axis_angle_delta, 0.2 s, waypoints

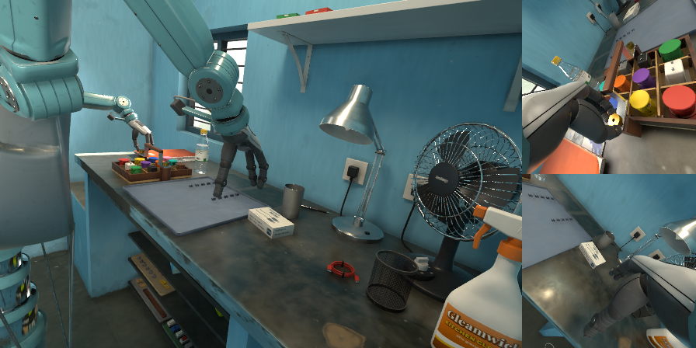R 302 -500 206, 0 0 -100, 100 0 0, 96, tips 15 -12 123, 21 106 124, 4 106 125. L 581 353 89, 4 0 -100, -56 83 -2, 18, tips 15 -28 124, 22 -62 125, 4 -59 125. Base. Camera -102 -837 376, 79 56 -25, 60 -79 13

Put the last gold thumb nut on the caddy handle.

right position: 0.0 0.0 0.0
left position: -0.1 -0.1 0.0; rotation: 0.00 0.00 -1.00 2.0; gripper: 0.3; thumb: 0.2 -1.1 -0.3; index: -0.1 0.9 -0.3; middle: 0.0 0.1 -0.1
base: 0.0 0.0 0.0
